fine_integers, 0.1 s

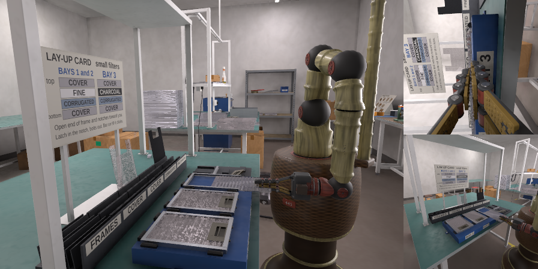R 385 -13 795, 62 -78 -1, 0 0 -100, 1. Base. Camera 1150 582 1152, -63 -76 -17, -77 64 -2
38479,-1282,79549,-6408,18415,-18325,106,0,0,0

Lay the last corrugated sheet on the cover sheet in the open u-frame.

38383,-1116,79564,-6401,18406,-18341,1106,-13,-10,-1
